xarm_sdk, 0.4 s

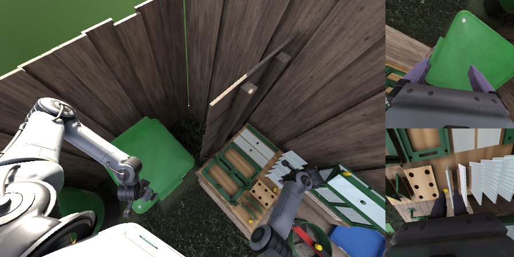R 506 -387 148, 0 1 -100, 96 -29 0, 20. L 111 230 235, 0 0 -100, 0 100 0, 94. Base. Camera 212 28 1019, 35 19 -92, 48 -88 0
right.set_servo_cartesian([506.2, -386.7, 147.9, -179.8, -0.4, 72.9])
right.set_gripper_position(182)
left.set_servo_cartesian([110.5, 229.8, 234.6, -180.0, 0.1, -180.0])
left.set_gripper_position(850)
base.move(0.0, 0.0, 0.0)

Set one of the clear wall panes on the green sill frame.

right.set_servo_cartesian([506.9, -388.1, 145.7, -180.0, -0.3, 71.7])
left.set_servo_cartesian([110.1, 230.1, 234.8, -180.0, 0.0, -180.0])
base.move(-0.1, -0.2, 0.0)
